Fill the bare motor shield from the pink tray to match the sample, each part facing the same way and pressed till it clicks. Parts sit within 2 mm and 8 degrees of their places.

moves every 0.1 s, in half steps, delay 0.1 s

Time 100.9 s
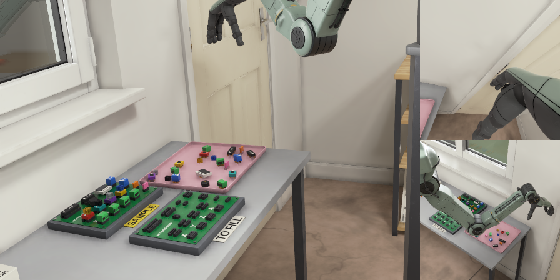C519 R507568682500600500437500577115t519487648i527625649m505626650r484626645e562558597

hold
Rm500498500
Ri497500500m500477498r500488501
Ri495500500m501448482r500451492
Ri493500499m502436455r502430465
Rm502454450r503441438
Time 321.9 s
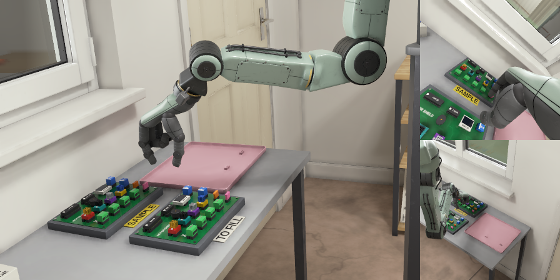C519 R463614545500600500410500544027t519524649i519588650m508552590r487549579e578565544

hold
hold
hold
hold
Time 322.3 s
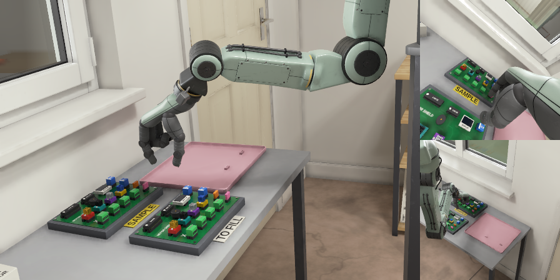C519 R463614545500600500410500544027t519524649i519588650m508552590r487549579e578565544

hold
hold
hold
hold
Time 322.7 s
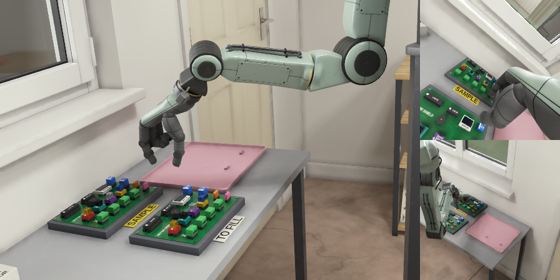C519 R463614545500600500410500544027t519524649i519588650m508552590r487549579e578565544

done
